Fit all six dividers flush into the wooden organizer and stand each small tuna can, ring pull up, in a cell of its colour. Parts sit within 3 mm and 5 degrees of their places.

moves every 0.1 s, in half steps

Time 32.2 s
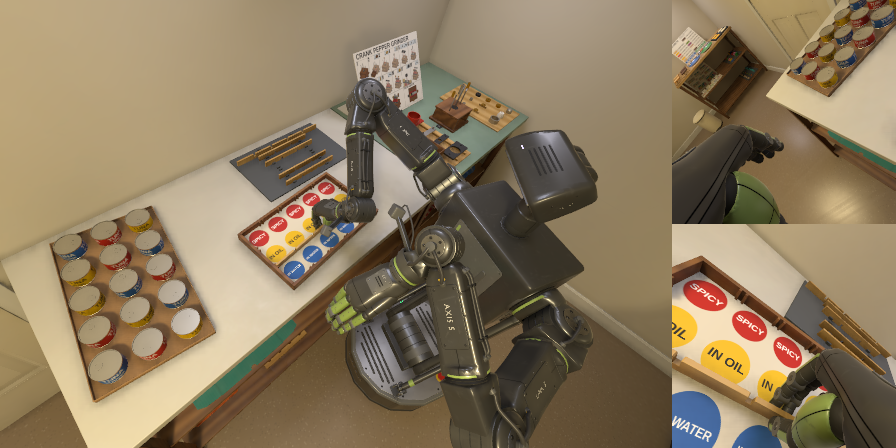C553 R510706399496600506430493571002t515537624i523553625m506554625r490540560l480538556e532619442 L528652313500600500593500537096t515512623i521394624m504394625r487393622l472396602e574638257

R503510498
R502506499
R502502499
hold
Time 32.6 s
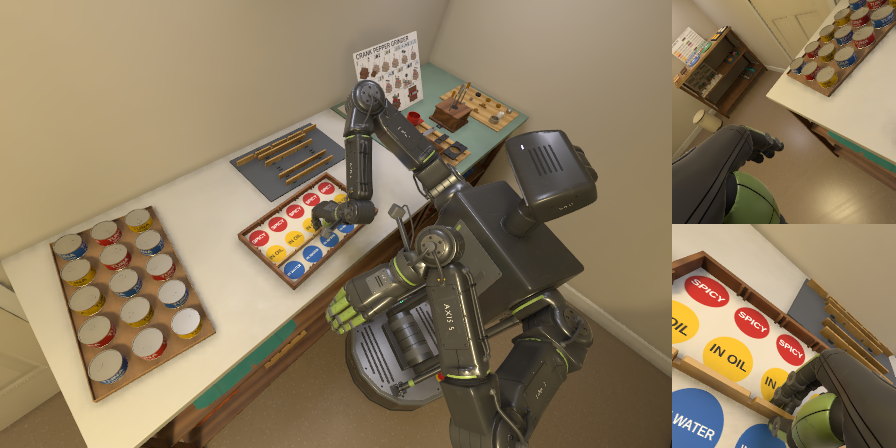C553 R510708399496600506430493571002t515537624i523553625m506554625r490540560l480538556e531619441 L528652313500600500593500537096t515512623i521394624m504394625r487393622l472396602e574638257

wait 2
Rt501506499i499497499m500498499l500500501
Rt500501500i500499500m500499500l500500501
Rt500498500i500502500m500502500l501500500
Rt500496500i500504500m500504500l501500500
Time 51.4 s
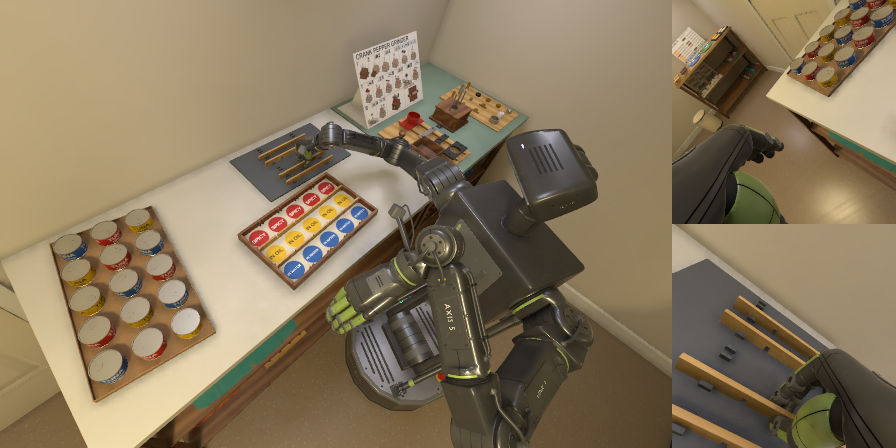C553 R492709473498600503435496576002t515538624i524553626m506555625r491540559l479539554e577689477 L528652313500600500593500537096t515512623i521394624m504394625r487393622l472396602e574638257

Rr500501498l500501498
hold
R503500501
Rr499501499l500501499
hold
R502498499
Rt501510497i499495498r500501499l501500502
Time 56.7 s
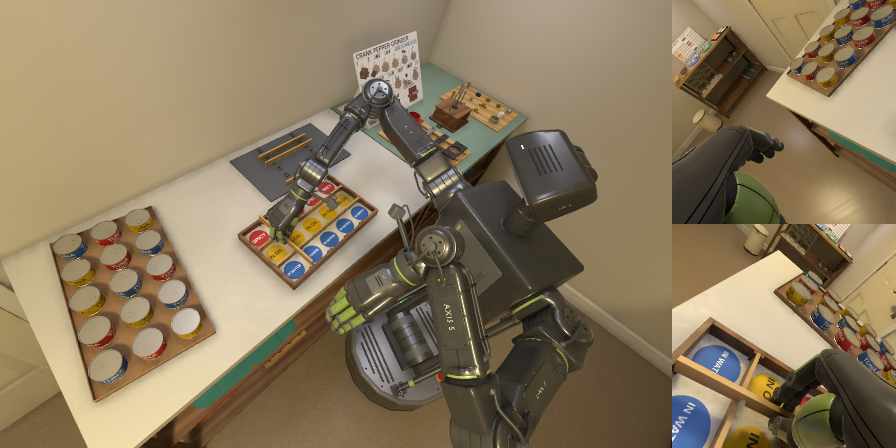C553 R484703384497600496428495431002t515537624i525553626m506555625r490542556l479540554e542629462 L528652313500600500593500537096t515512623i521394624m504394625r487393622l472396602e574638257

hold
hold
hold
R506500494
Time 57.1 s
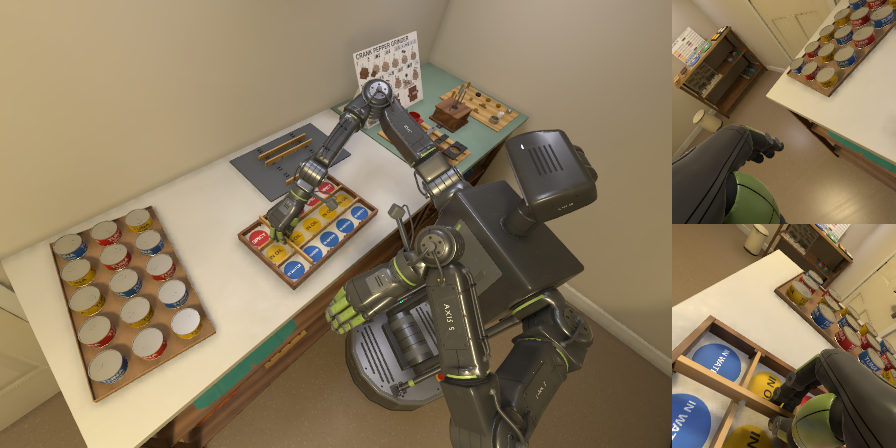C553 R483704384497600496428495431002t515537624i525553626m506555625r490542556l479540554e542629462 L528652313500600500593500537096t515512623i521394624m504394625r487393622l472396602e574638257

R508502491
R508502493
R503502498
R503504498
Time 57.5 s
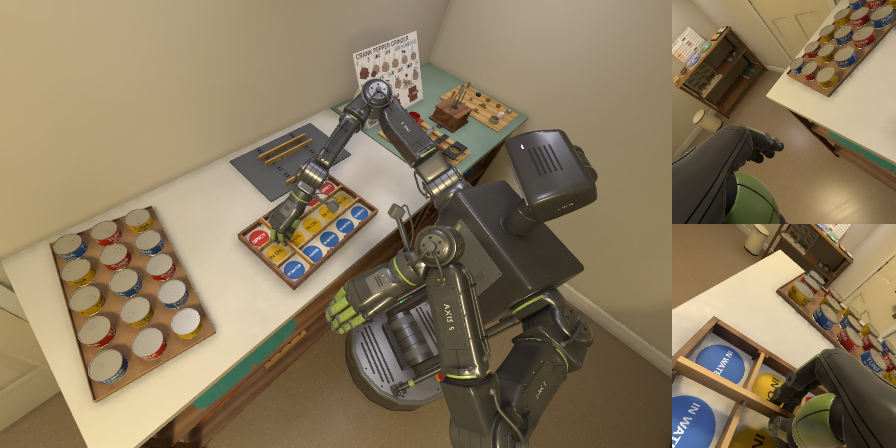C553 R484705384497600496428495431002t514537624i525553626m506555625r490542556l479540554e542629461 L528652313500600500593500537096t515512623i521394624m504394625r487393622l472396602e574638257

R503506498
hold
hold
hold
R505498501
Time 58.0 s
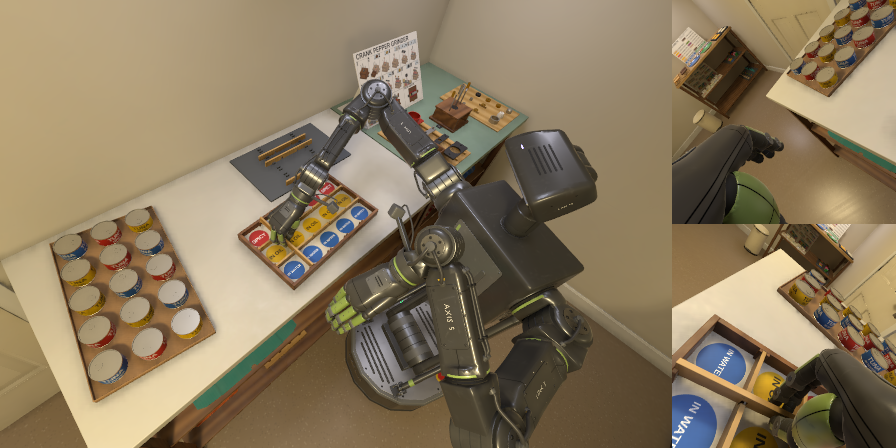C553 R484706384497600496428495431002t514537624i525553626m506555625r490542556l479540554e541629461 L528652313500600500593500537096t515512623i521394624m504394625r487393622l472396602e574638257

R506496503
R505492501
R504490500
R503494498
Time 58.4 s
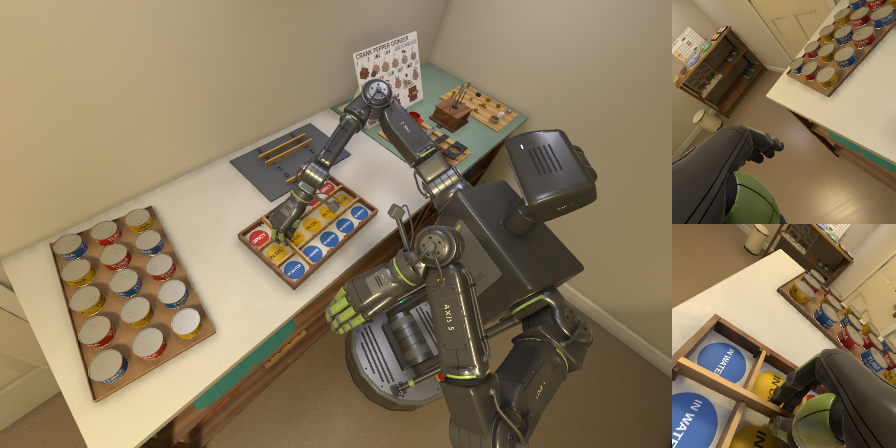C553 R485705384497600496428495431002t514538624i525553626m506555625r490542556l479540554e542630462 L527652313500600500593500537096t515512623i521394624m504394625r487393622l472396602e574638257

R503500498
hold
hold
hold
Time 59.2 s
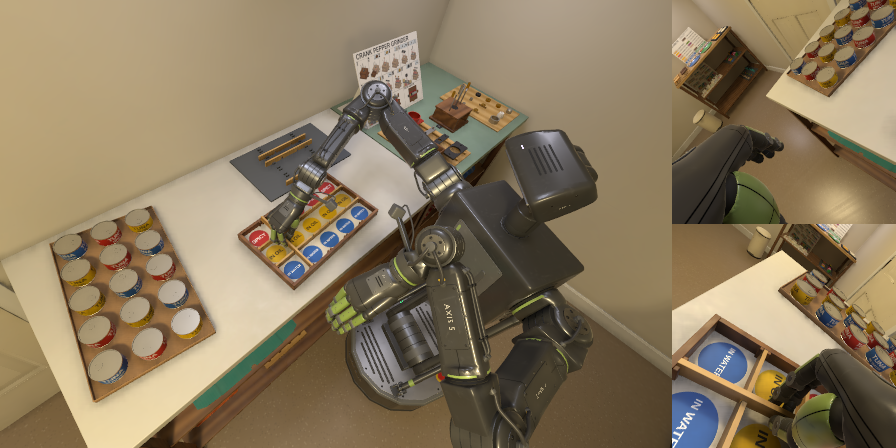C553 R484707384500600493429495430002t515538624i525554626m506555624r490542556l479540554e542631462 L528652313500600500593500537096t515512623i521394624m504394625r487393622l472396602e574638257

R501510502499500498500
R503512501
hold
R503508501
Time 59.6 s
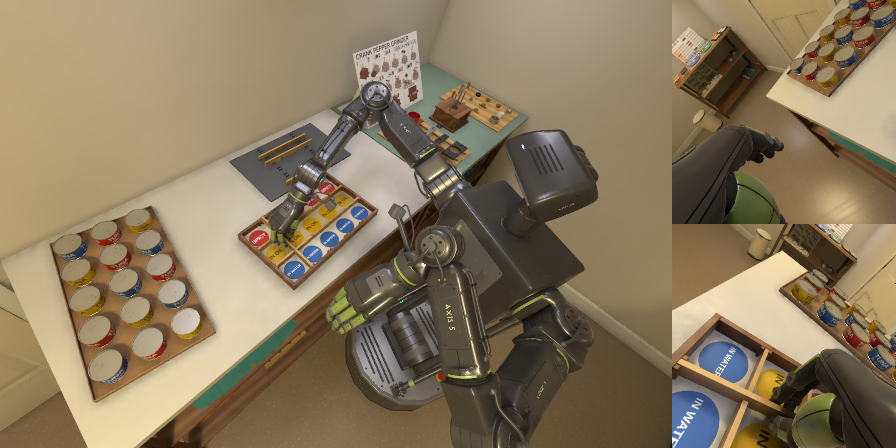C553 R484708384501600492429495430002t515538624i525553626m506555624r490542556l479540554e541631462 L528652313500600500593500537096t515512623i521394624m504394625r487393622l472396602e574638257

hold
hold
R503500501500500500500
R501496502499500498500
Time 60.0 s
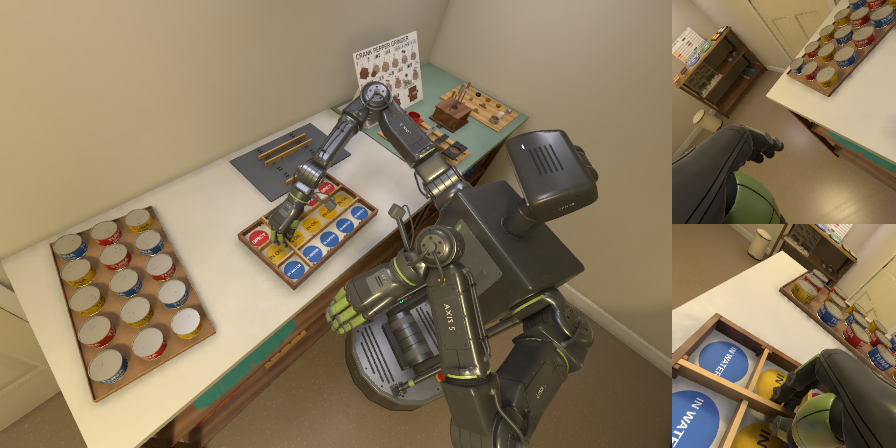C553 R484708384501600492429495430002t515538624i525553626m506555624r490542556l479540554e542632462 L528652313500600500593500537096t515512623i521394624m504394625r487393622l472396602e574638257

R500494500496500498500
R500492500495500496500
R500488500495500496500
R500488500495500496500
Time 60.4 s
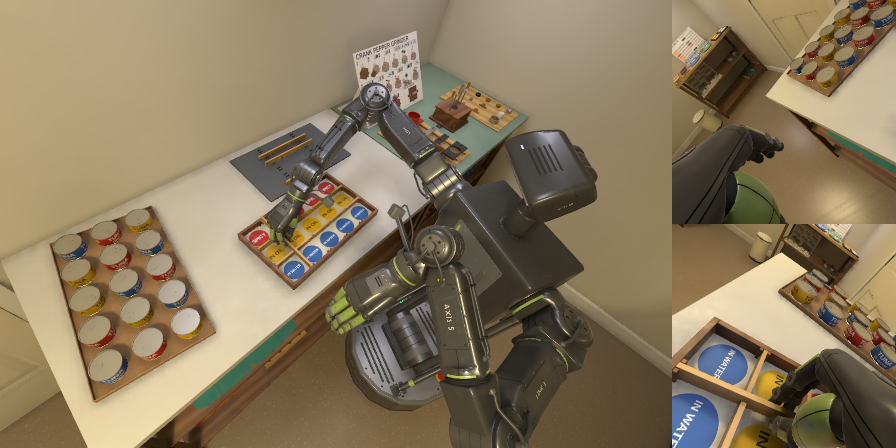C553 R484707384505599489429495430002t515537625i525554626m506555625r490542556l479540554e542633463 L527652313500600500593500537096t515512623i521394624m504394625r487393622l472396602e574638257

R502488499
hold
hold
hold
R503498501
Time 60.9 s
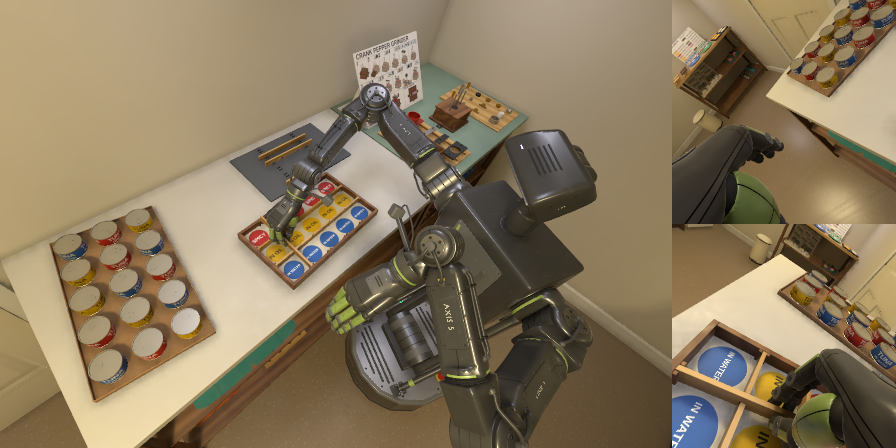C553 R484706384505599488429495430002t514537625i525554626m506555625r490542556l479540554e542633463 L527652313500600500593500537096t515512623i521394624m504394625r487393622l472396602e574638257

R503502501
R503506501
R503506501
hold
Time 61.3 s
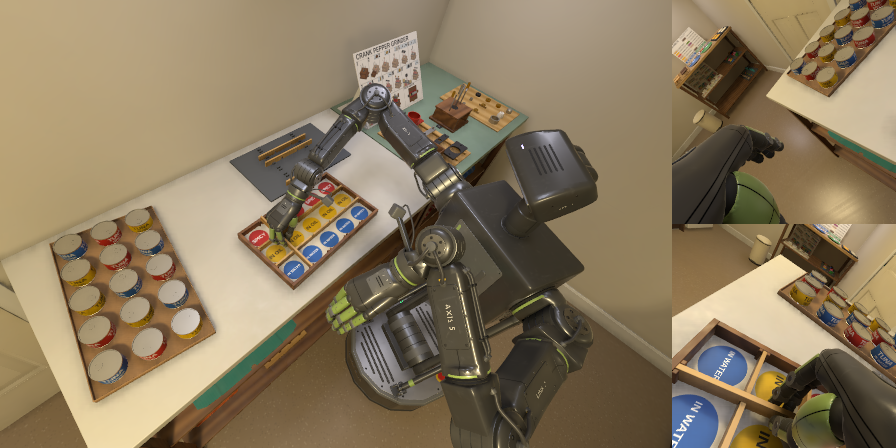C553 R484707384505599487429495430002t515537625i525553626m506555624r490542556l479540554e542634463 L528652313500600500593500537096t515512623i521394624m504394625r487393622l472396602e574638257

hold
Rt501505498i499497499m500498499l500500501
R503500501t500501500i500501500m500500501l500500501
R503492501t500498500i500502500m500502500l501500500
R504480500t500496500i500504500m500504500l501500500
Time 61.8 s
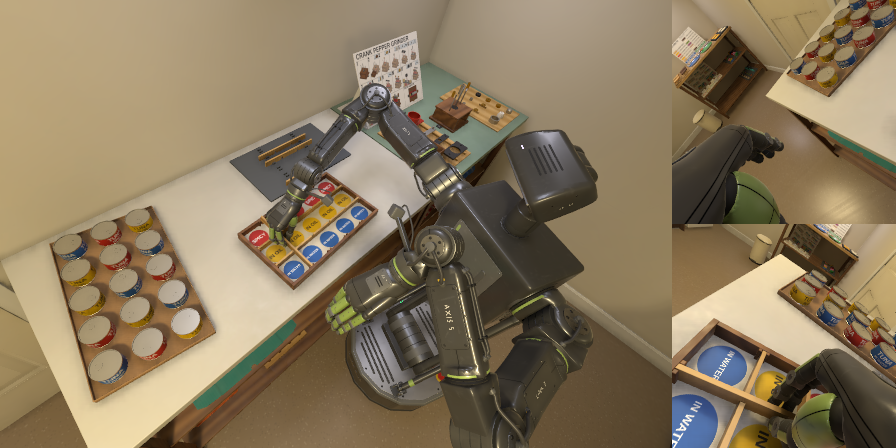C553 R484706385505599488429495430005t515536625i525555626m506556625r490542556l479540554e542634463 L527652313500600500593500537096t515512623i521394624m504394625r487393622l472396602e574638257

R514470492503500501500t500490499i500513499m500511499r500499502l500500501
R526466481506500503500t500488500i500515500m500512500r500497503l500499502
R543478463511500507500t500492500i499510500m500509501r500499506l500499503
R556492449515498510500r500499504e488454468
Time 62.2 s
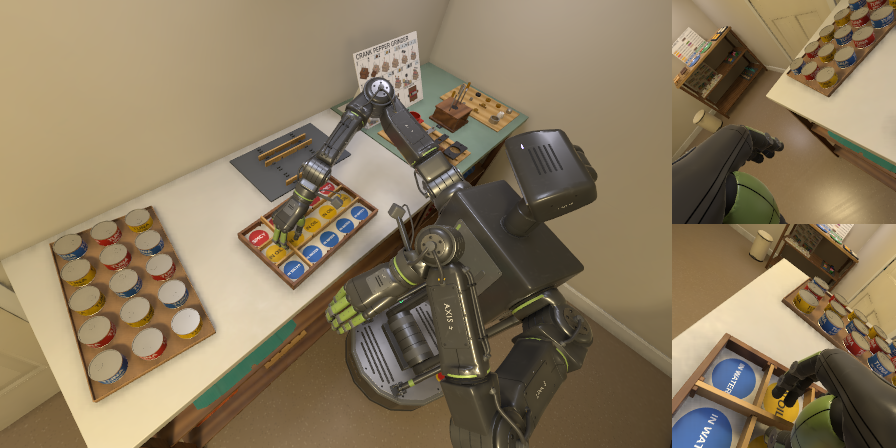C553 R490701380501600494429496430029t515525624i524569626m507568625r490540561l479539557e543628462 L528652313500600500593500537096t515512623i521394624m504394625r487393622l472396602e574638257

R556500449512498509500r500500503l500500502e484462465
R548502459511500507500r500500502l500500502e484474468
R534506471507500505500r500500502e486486476
R522506483504500502500r500500502
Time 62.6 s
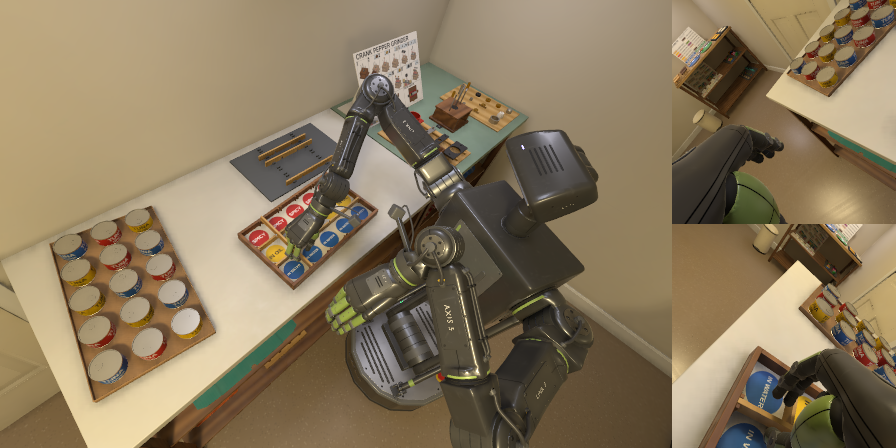C553 R498702372496600501429497429029t515525624i524569626m507569625r490540564l478539559e540622455 L528652313500600500593500537096t515512623i521394624m504394625r487393622l472396602e574638257

R511502491r500500502
R505500497r500500502
hold
hold
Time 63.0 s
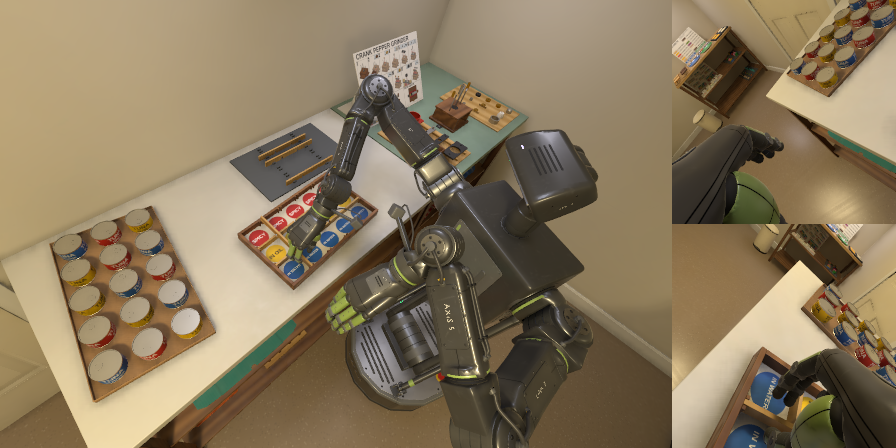C553 R498703372496600501429497429029t515525624i524569626m507569625r490540566l478539559e539622454 L528652313500600500593500537096t515512623i521394624m504394625r487393622l472396602e574638257

R501510502501500502500t500505500i500493500m500495500
R499522503
R499522503501500502500t500505500i500493500m500494500
R500514500t500505500i500493499m500494500
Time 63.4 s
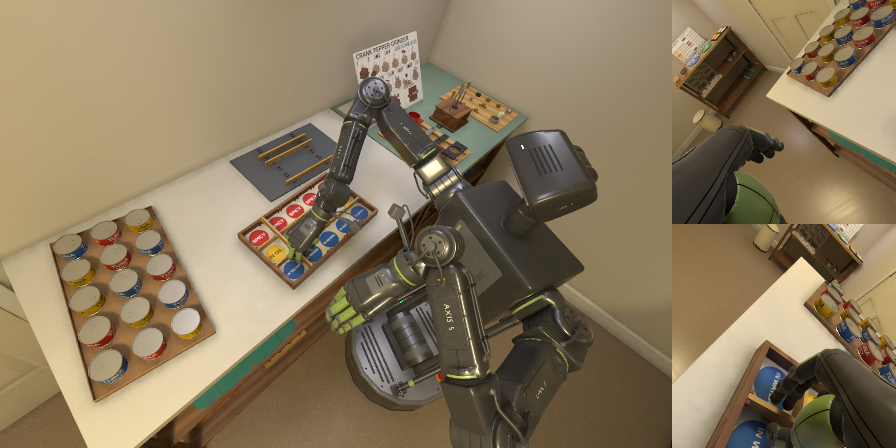C553 R498707372495600501429497429018t515530624i524561626m507563626r490540566l478539559e538624454 L527652313500600500593500537096t515512623i521394624m504394625r487393622l472396602e574638257

R502506499i500493500m500494500
R503504498t500504500i500493500m500494500
R503502498t500505500i500494500m500494500
R502502499t500505500i500497499m500494500
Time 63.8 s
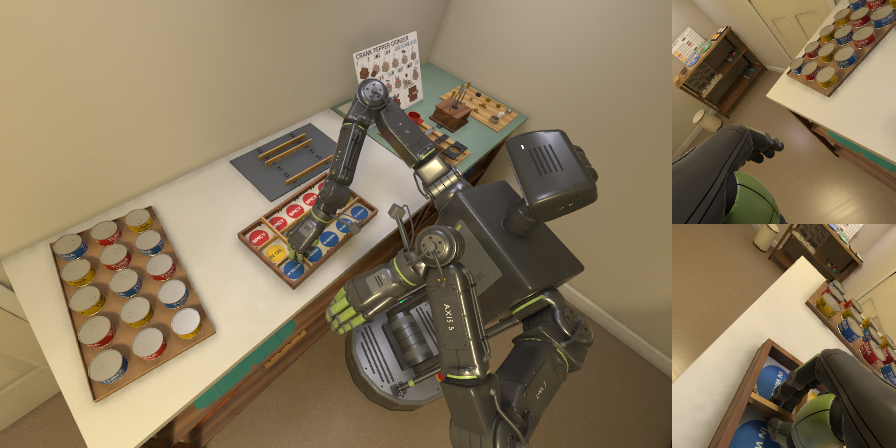C553 R498708372494600501429497429006t515535624i524555626m507556626r490540566l478539559e537625454 L528652313500600500593500537096t515512623i521394624m504394625r487393622l472396602e574638257

Rt500505500m500499499
hold
R505500501t501504498i499495499m499496498
Rt501508497i498493498m499493498r500501498l501500498
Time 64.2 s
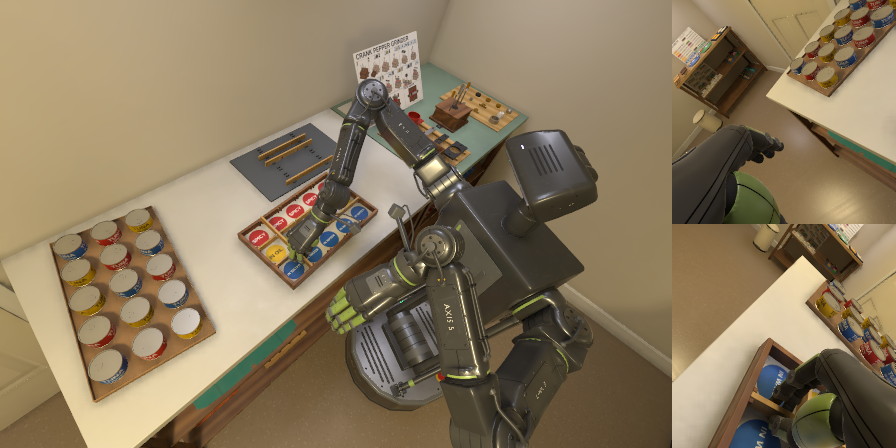C553 R498708372494600501429497429003t515537624i525555626m506556626r490540566l478539559e537625454 L528652313500600500593500537096t515512623i521394624m504394625r487393622l472396602e574638257

Rt501510496i497491497m499491497r500500497
Rl501501497
Ri498492497m500493497r500500497
Rr500500497l501500498
R503498501r500500497l500500498
Rr500500497l500500498
Rl501499501
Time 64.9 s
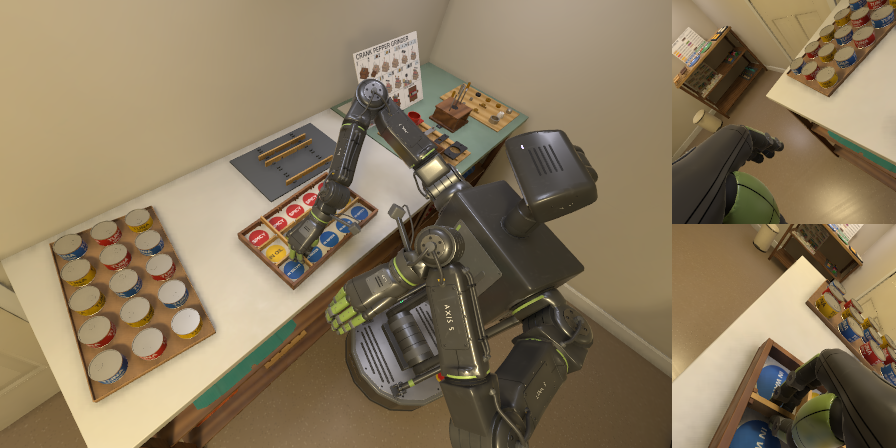C553 R498708372494600501429497429002t515538624i524554626m507555626r491540559l479540554e537625454 L528652313500600500593500537096t515512623i521394624m504394625r487393622l472396602e574638257

Ri499494498m499494497l501499501
hold
Rl501499501
Ri498493498
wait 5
R503496501499500498500
R503494501498500497500
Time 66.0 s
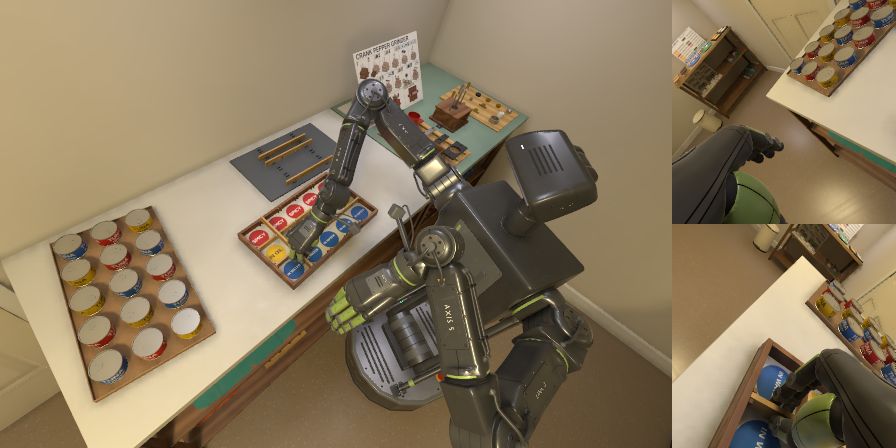C553 R498708372495600501429497429002t515538624i525554626m506555626r491540559l480538556e537625454 L528652313500600500593500537096t515512623i521394624m504394625r487393622l472396602e574638257

R503492501496500498500
R503490501495502496500
R503490501495500496500
R503490501495500496500
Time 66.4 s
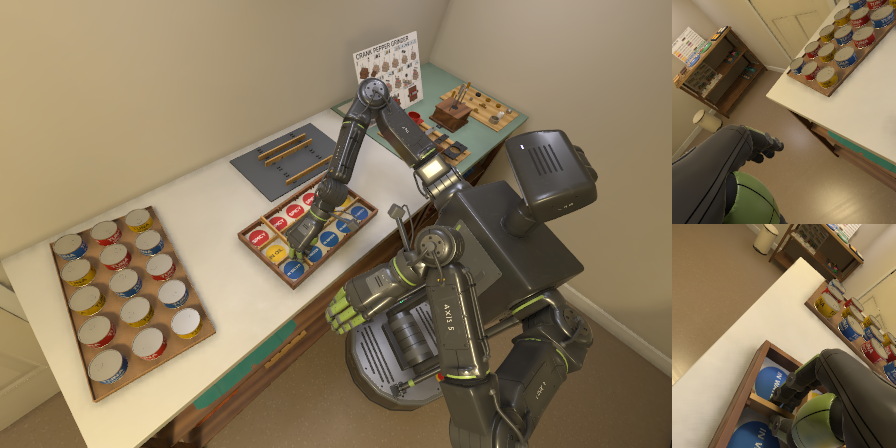C553 R498707372498600498429497430002t515538624i525554626m506555626r491540559l480538556e538625455 L528652313500600500593500537096t515512623i521394624m504394625r487393622l472396602e574638257

hold
R502496499
hold
hold
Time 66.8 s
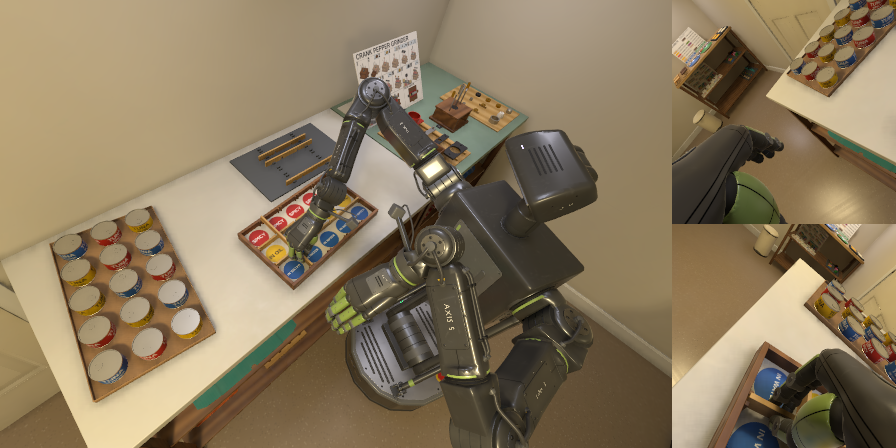C553 R498707372499600497429497430002t515538624i524553626m506555626r491540559l480538556e538625455 L528652313500600500593500537096t515512623i521394624m504394625r487393622l472396602e574638257

R503496501497500499500
R503496501496500498500
R503496501495500496500
R502496499494500497500
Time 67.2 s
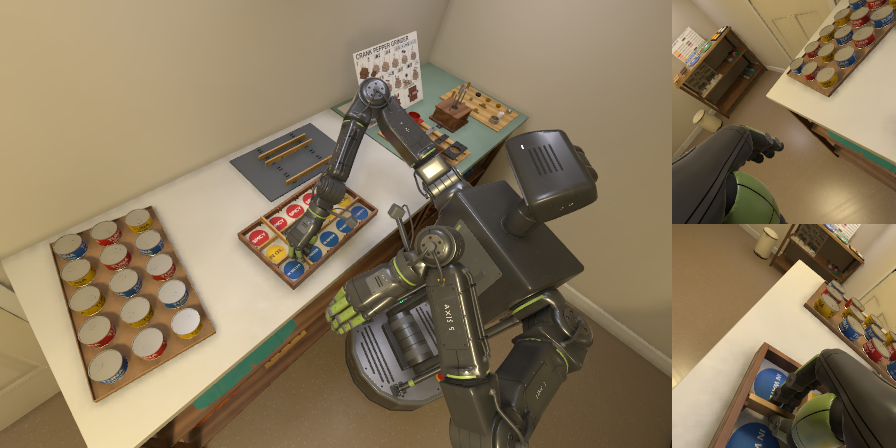C553 R498707372501600494429497430002t515538624i524553626m506555626r491540559l480538556e539625456 L527652313500600500593500537096t515512623i521394624m504394625r487393622l472396602e574638257

hold
R503498501497500499500
R502498499499500498500
hold
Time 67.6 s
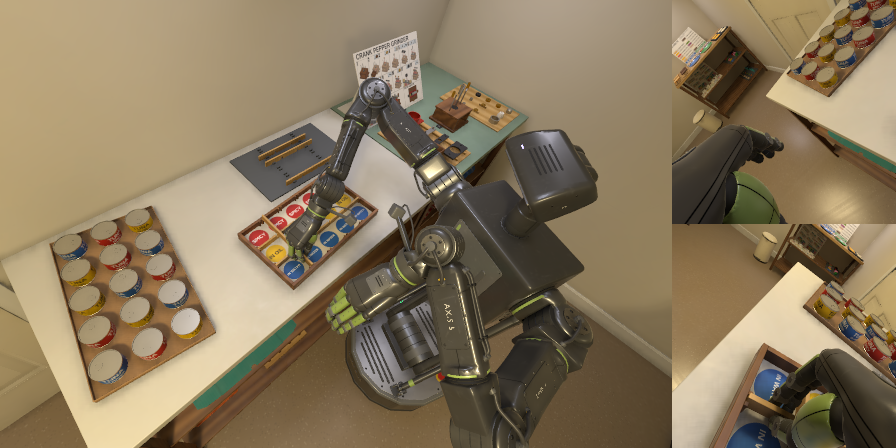C553 R498707372502600492429496430002t515537624i524553626m506554625r491540559l480538556e539626457 L528652313500600500593500537096t515512623i521394624m504394625r487393622l472396602e574638257

R502496499
hold
hold
hold
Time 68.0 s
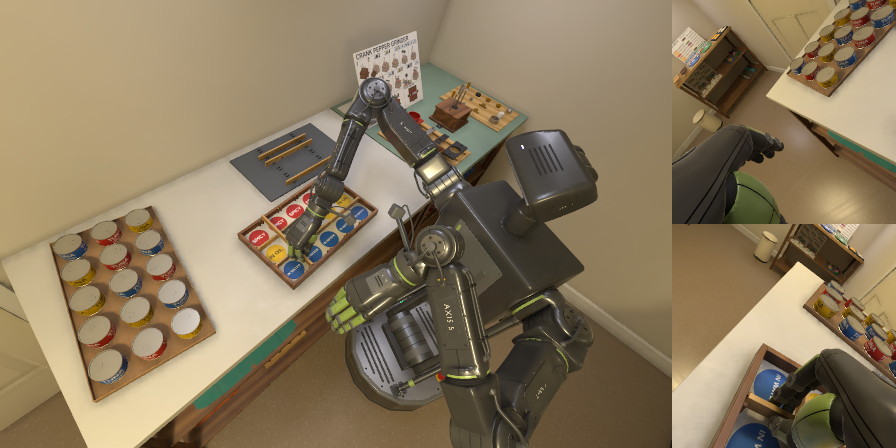C553 R498707372502600492429496430002t515537624i524553626m506554625r491540559l480538556e539626457 L528652313500600500593500537096t515512623i521394624m504394625r487393622l472396602e574638257

R502502499
R502506499499500498500
R502506499
R503506501
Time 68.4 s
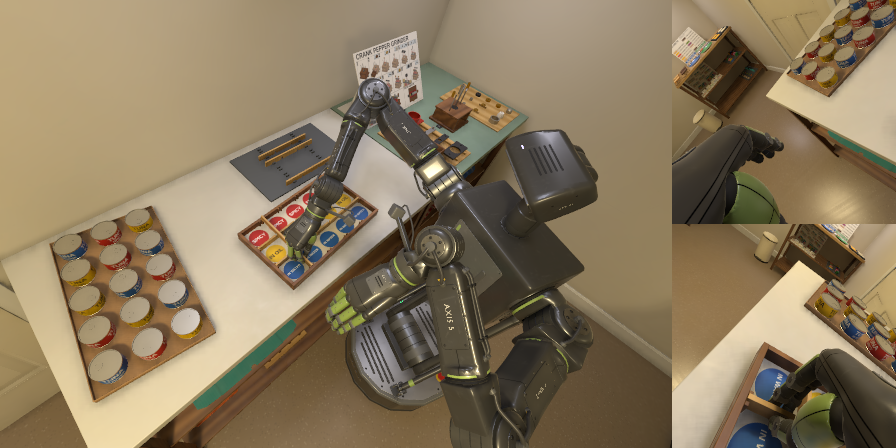C553 R498708372503600491429496430002t515537624i524553626m506554625r491540559l480538556e539626456 L528652313500600500593500537096t515512623i521394624m504394625r487393622l472396602e574638257

R503506501
R503506501
R503506501500500500500
hold
hold
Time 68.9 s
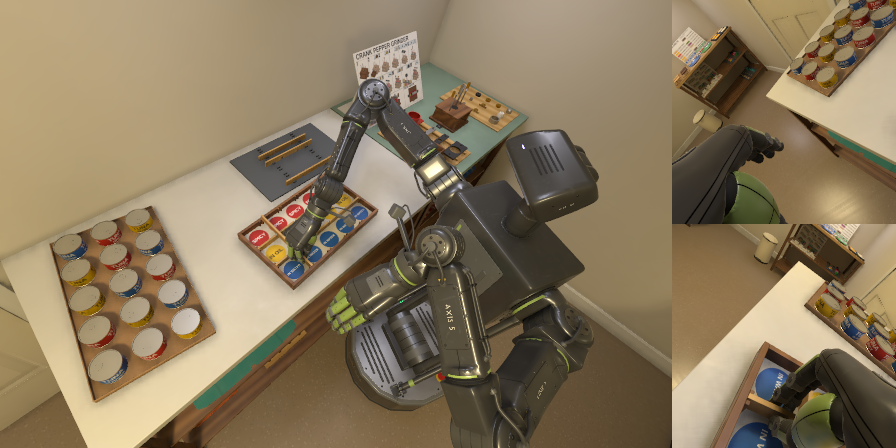C553 R498708372503600491429495430002t515537624i524553626m506554625r491540559l480538556e538627456 L528652313500600500593500537096t515512623i521394624m504394625r487393622l472396602e574638257

R503502501497500499500
R501498502
R501496502495500496500
R499496503494500494500
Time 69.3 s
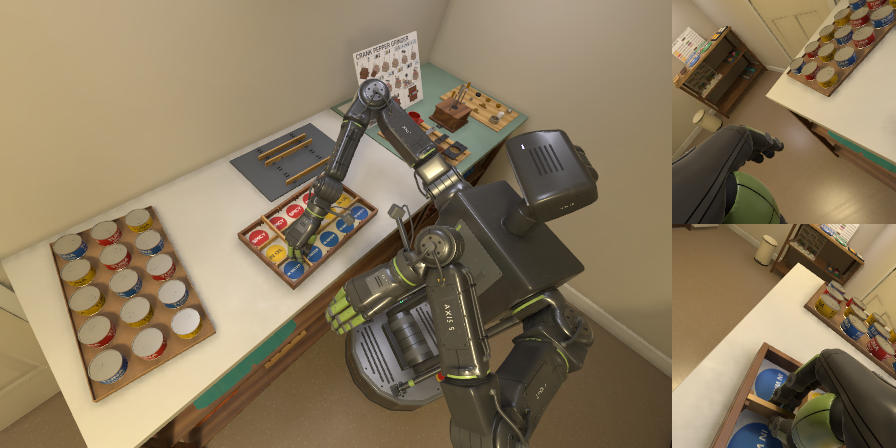C553 R498708372504599489429495430002t515537624i524553626m506554625r491540559l480538556e539627457 L527652313500600500593500537096t515512623i521394624m504394625r487393622l472396602e574638257

R499494503492500493500
R498494501494500494500
R498494501496500498500
hold
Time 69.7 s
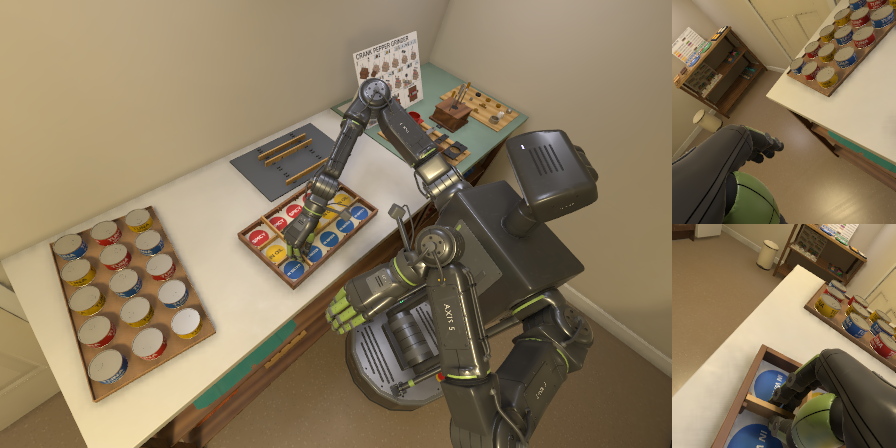C553 R498708372508598485429495430002t515537624i524553626m506554625r491540559l480538556e540627458 L528652313500600500593500537096t515512623i521394624m504394625r487393622l472396602e574638257

hold
R502496499
R503496498499500498500
hold
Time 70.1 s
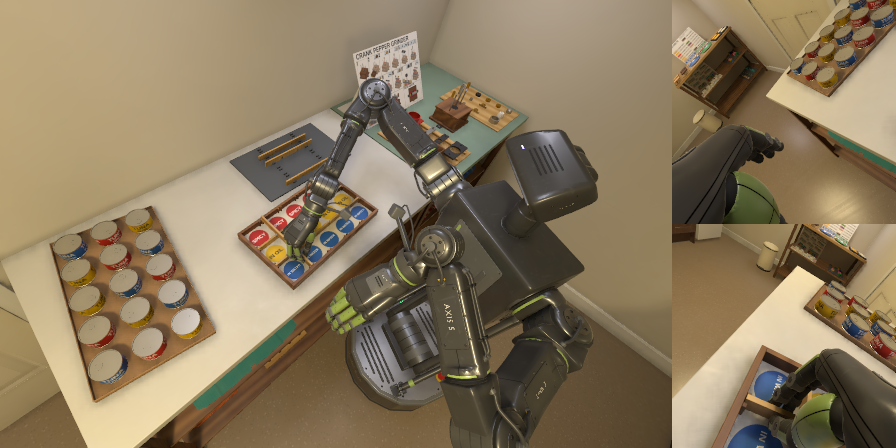C553 R498707372509598484429495430002t515537624i524553626m506554625r491540559l480538556e540627458 L528652313500600500593500537096t515512623i521394624m504394625r487393622l472396602e574638257

R503498498499502498500
hold
R503498498499500498500
hold
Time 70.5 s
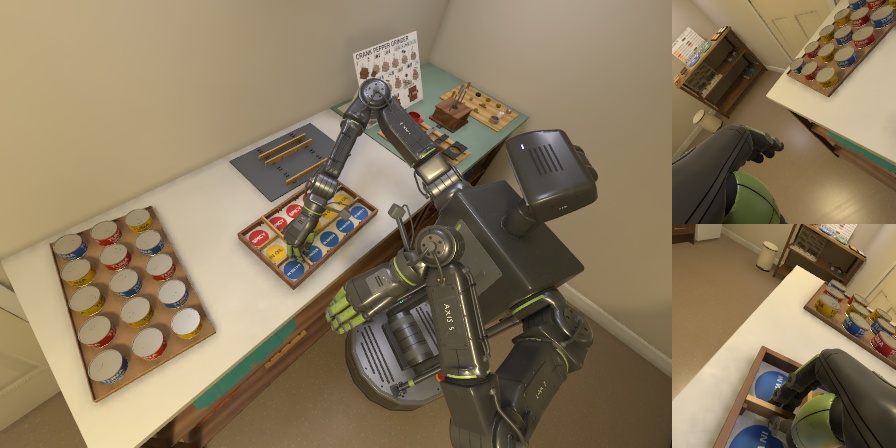C553 R498707372510598483429495430002t515537624i524553626m506554625r491540559l480538556e540627458 L528652313500600500593500537096t515512623i521394624m504394625r487393622l472396602e574638257

hold
R500498500497500499500
R500498500496498498500
R500498500496500498500
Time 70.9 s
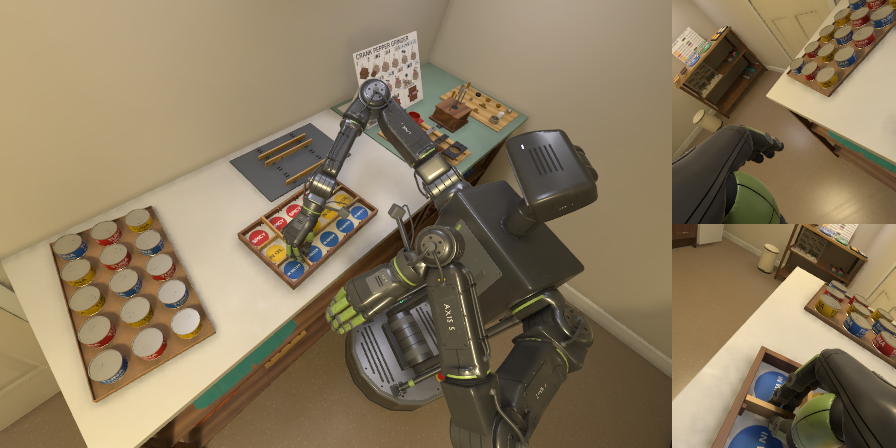C553 R498707372512598482429495430002t515537624i524553626m506554625r491540559l480538556e540628458 L528652313500600500593500537096t515512623i521394624m504394625r487393622l472396602e574638257

R503498501499502498500
R503498498499502498500
R501498497499498498500
R502498499497498499500
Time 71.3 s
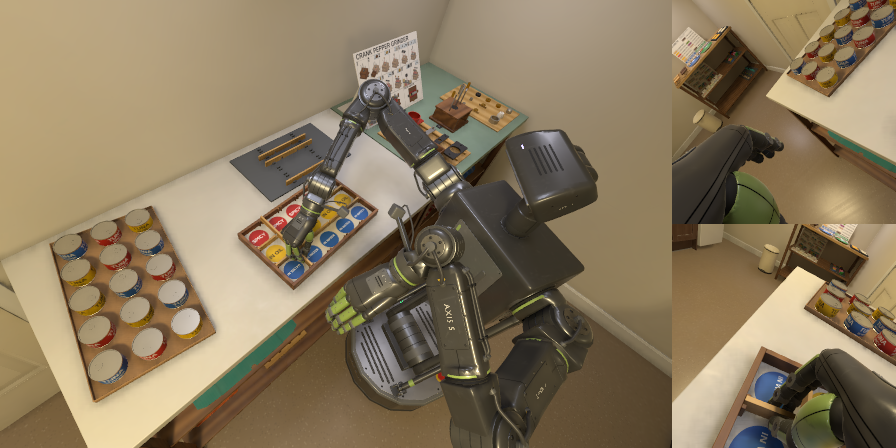C553 R498708372513597481429496430002t515537624i524553626m506554625r491540559l480538556e540628458 L528652313500600500593500537096t515512623i521394624m504394625r487393622l472396602e574638257

R501498502
R503496501499502498500
hold
hold
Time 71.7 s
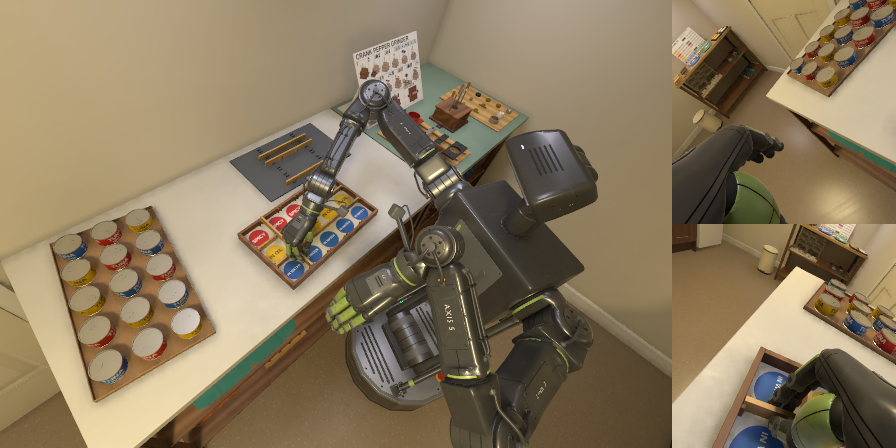C553 R498707372513597480428496430002t515537624i524553626m506554625r491540559l480538556e540629459 L528652313500600500593500537096t515512623i521394624m504394625r487393622l472396602e574638257

hold
R502498499499500498500
R502496499496500498500
R502496499495500496500
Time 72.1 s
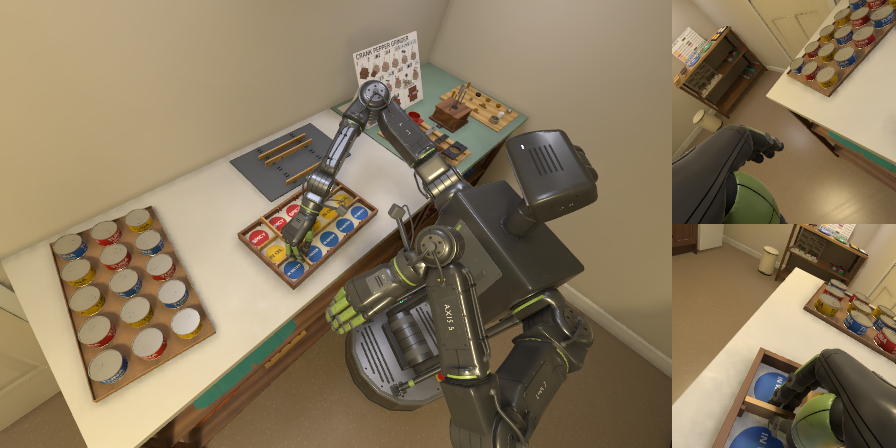C553 R498707372515597478428495430002t515537624i524553626m506554625r491540559l480538556e540629459 L528652313500600500593500537096t515512623i521394624m504394625r487393622l472396602e574638257

R502498499495500496500
R503498501497500495500
R503498498498500497500
R503498498
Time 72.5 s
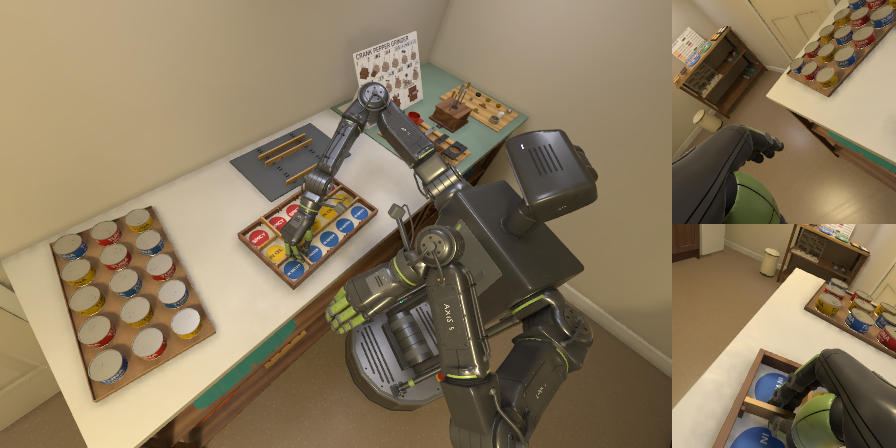C553 R498707372518596476428496430002t515537624i524553626m506554625r491540559l480538556e540631461 L528652313500600500593500537096t515512623i521394624m504394625r487393622l472396602e574638257

hold
hold
R502494499
R502492499
R502492499
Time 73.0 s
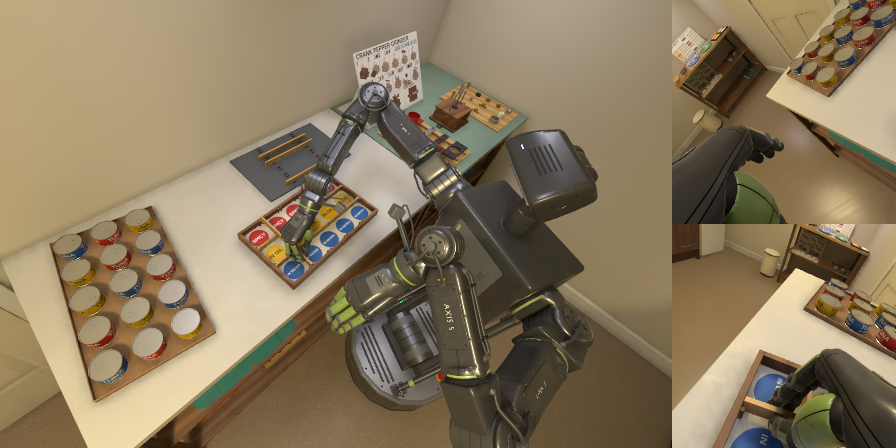C553 R498707372518596476428496430002t515537624i524553626m506554625r491540559l480538556e540631461 L528652313500600500593500537096t515512623i521394624m504394625r487393622l472396602e574638257

R503492498
hold
hold
hold
Rt500505499i499497499m500497499l500500501
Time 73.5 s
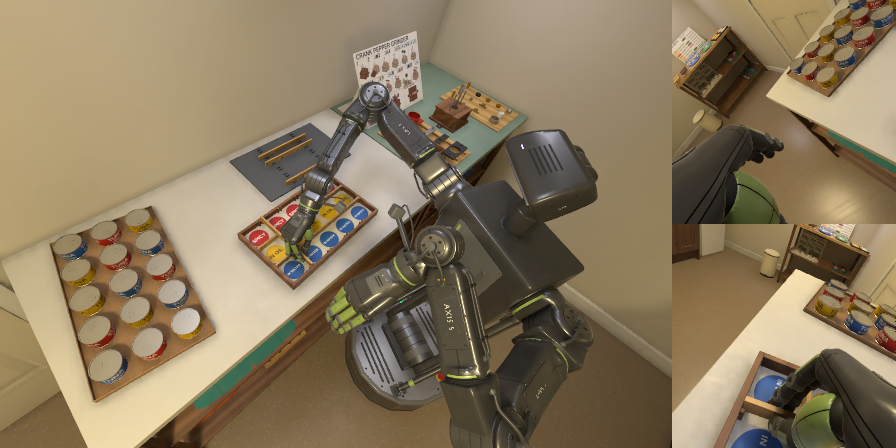C553 R498706372518596476428496430002t515537624i524553626m506554625r491540559l480538556e540631461 L528652313500600500593500537096t515512623i521394624m504394625r487393622l472396602e574638257

Rt500501500i500499500m500499500l500500501
Rt500498500i500502500m500502500l501500500
Rt500496500i500506501m500504500l501500500
Rt500490500i501514499m500512500r500500502l500500501
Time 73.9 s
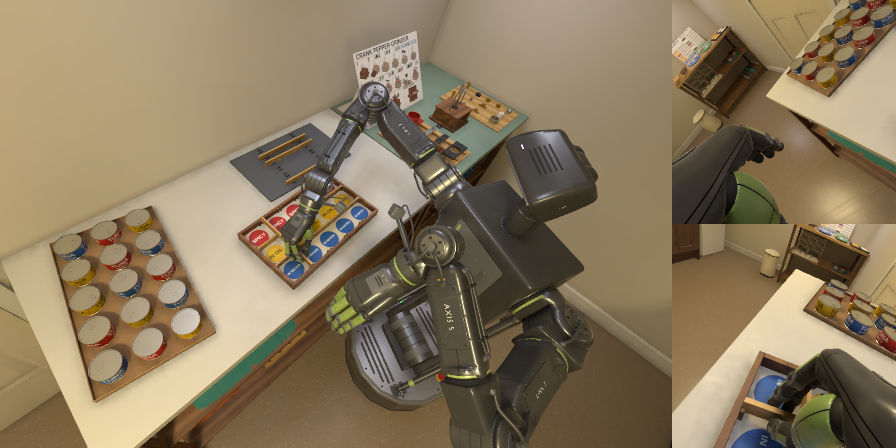C553 R498706372518596476428496430009t515533624i524557627m506557625r491540559l480538556e540631461 L528652313500600500593500537096t515512623i521394624m504394625r487393622l472396602e574638257

R503498501t500488500i499512499m500513500r500500503
Rt500493500i499510499r500500504
Rt500498500r499500504l500500501
Ri500502500r499501503
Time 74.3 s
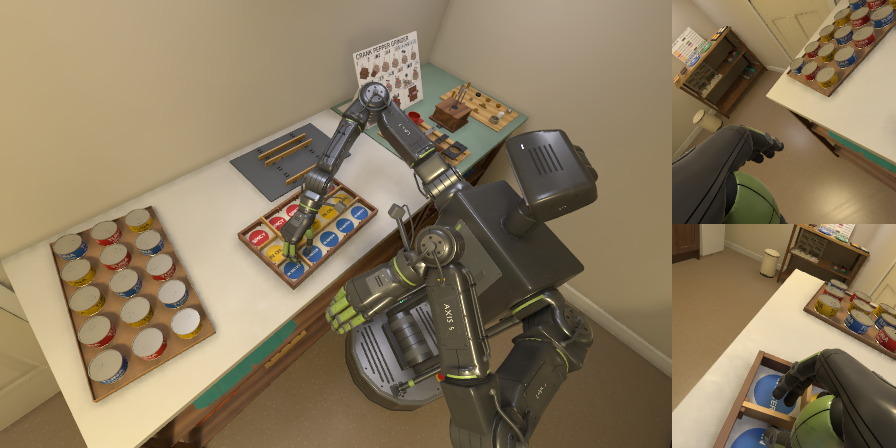C553 R498706372518595476428496430029t515525625i523568626m506568625r490540564l479538558e541632461 L528652313500600500593500537096t515512623i521394624m504394625r487393622l472396602e574638257

Rr500500502l500501501
R503490498r500500502l500501501
R502478499
R496472505502500503500l500500501
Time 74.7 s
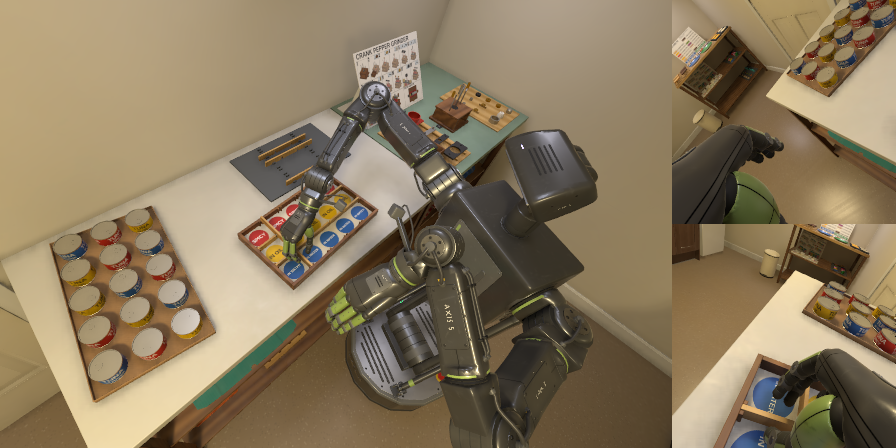C553 R498703372518596476428496430029t515525625i524568626m506569625r490540566l479539559e541631461 L528652313500600500593500537096t515512623i521394624m504394625r487393622l472396602e574638257

R484474516509500508500l500500501
R474482527517500513500
R464492534521500516500
R463498535522500518500
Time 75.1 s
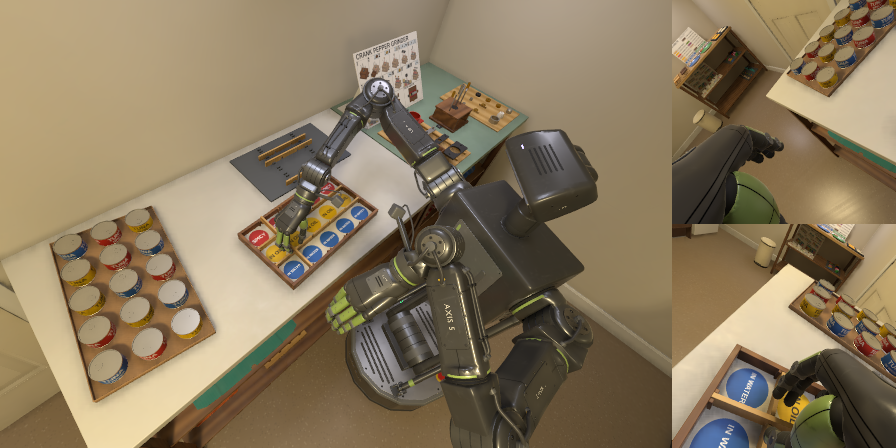C553 R491701379508599488429497430029t515525625i524568626m506569625r490540566l478539560e543629462 L528652313500600500593500537096t515512623i521394624m504394625r487393622l472396602e574638257

R467498531519498517500
R475498524514498513500
R484498516510500510500
R492498509508500507500
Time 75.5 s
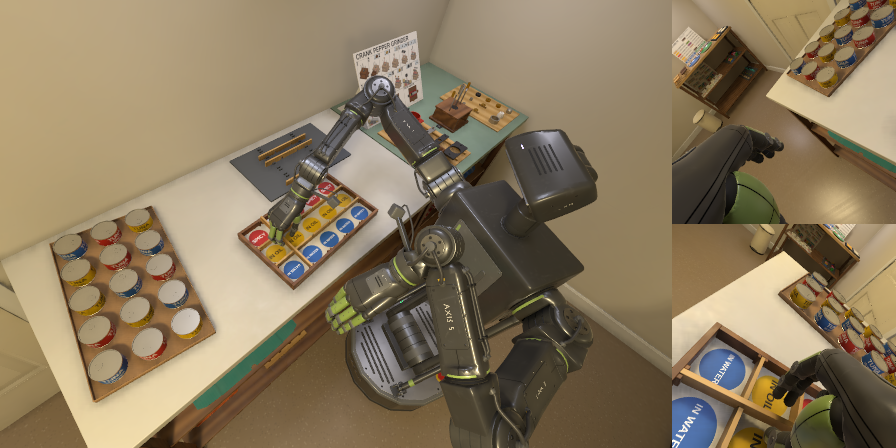C553 R485701384499600498429498429029t515525625i524568626m506569625r490540566l478539560e543626460 L528652313500600500593500537096t515512623i521394624m504394625r487393622l472396602e574638257

R498496504504500502500
hold
hold
hold
R514498488501500502500
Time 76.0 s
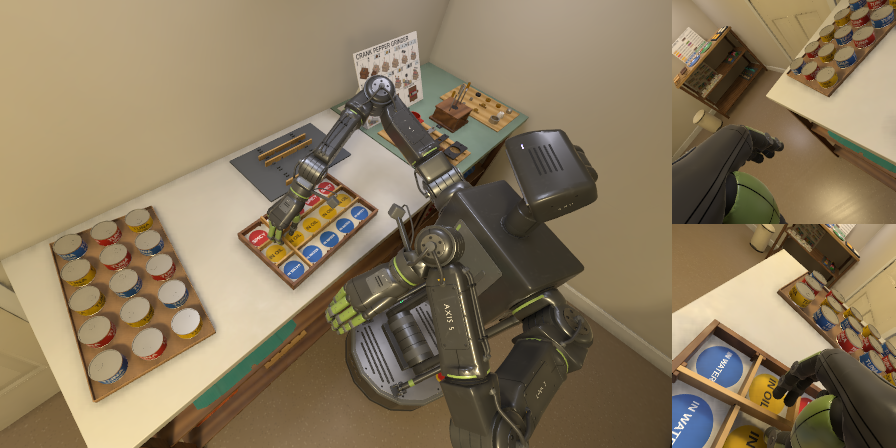C553 R484701385499600499429499429029t515525625i524568626m506569625r490540566l478539560e543626460 L528652313500600500593500537096t515512623i521394624m504394625r487393622l472396602e574638257

R526498478503500505500
R540498465506500506500
R548498459506502506500
R548500459504502507500
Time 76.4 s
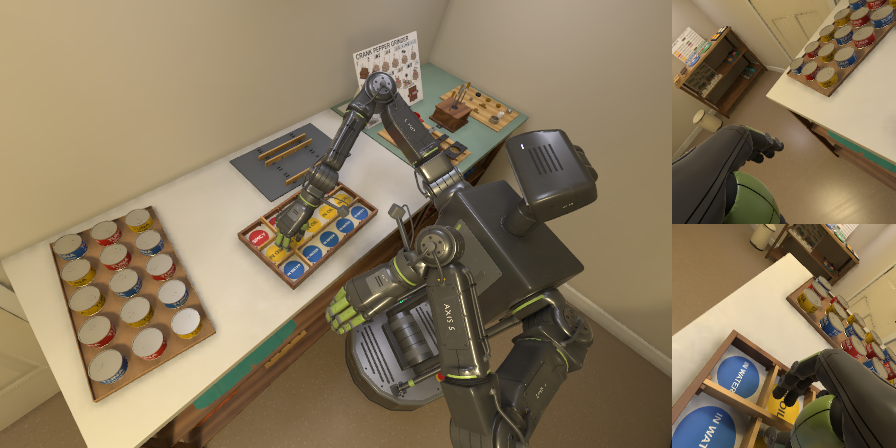C553 R491701378495600502429498430029t515525625i524568626m506569625r490540566l478539560e542621456 L528652313500600500593500537096t515512623i521394624m504394625r487393622l472396602e574638257

R543502463504502507500
R528510477
R515514489503500501500
R507510496
